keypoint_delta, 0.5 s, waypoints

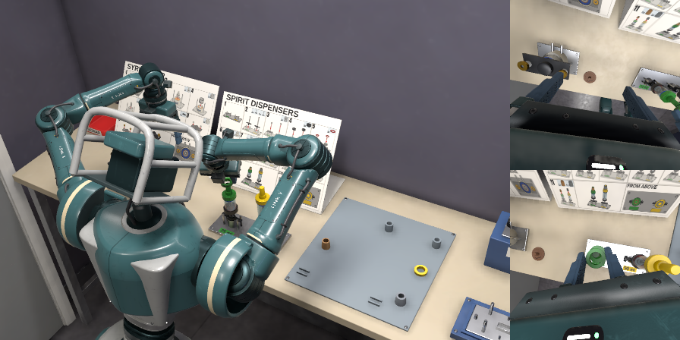R -163 1095 1340, 8 87 48, 98 0 -17, 35. L -361 1054 1522, 0 100 0, 85 0 -53, 110. Base. Camera 2175, -5 62 78, 100 7 0

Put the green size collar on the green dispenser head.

R503517507502499500493500501 L500500500
